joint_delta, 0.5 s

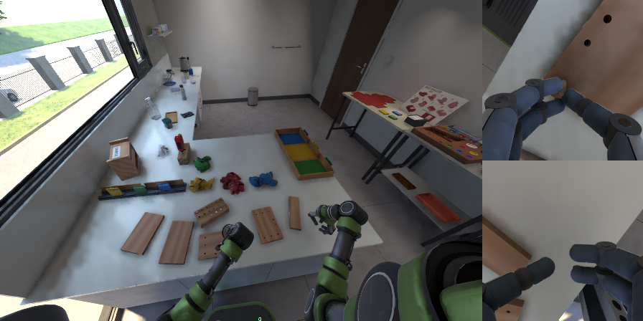R joints 40 3 104 37 -95 112, 434 -437 904, -3 -1 -100, -82 -58 3, 14, tips 0 -16 130, 12 15 130, -12 14 130. L joints -43 -1 102 -36 -93 -108, 400 3 868, -6 -1 -100, 82 57 -6, 0, tips 0 8 145, 12 -9 147, -12 -4 145. Torso joints 699. Base. Head -6 43. Camera 115 -10 1710, 72 -7 -69, -10 -99 0

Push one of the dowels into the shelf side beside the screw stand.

R500500500500500500501t500500500i500501501m500499499 L500499493500506504501t500503500i500497500m500498500 B500500500
